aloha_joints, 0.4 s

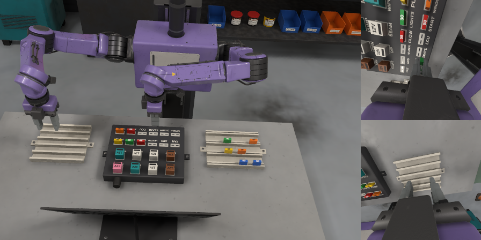R joints 140 68 56 92 -26 -129 66, 481 -414 148, 0 0 -100, 2 -100 0, 46. L joints 120 10 82 95 -27 -105 26, 395 -56 106, -1 1 -100, -100 -2 1, 8. Torso joints 627. Base. Camera 1230 15 1030, -68 2 -74, -3 100 5
[2.091, 0.180, 1.439, 1.660, -0.479, -1.831, 0.454, 0.08, 2.450, 1.180, 0.975, 1.611, -0.451, -2.246, 1.157, 0.49, 0.627, 0.000, 0.000, 0.000]

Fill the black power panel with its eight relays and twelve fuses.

[2.036, 0.015, 1.424, 1.502, -0.537, -1.784, 0.435, 0.00, 2.450, 1.180, 0.975, 1.612, -0.450, -2.246, 1.159, 0.49, 0.627, 0.000, 0.000, 0.000]
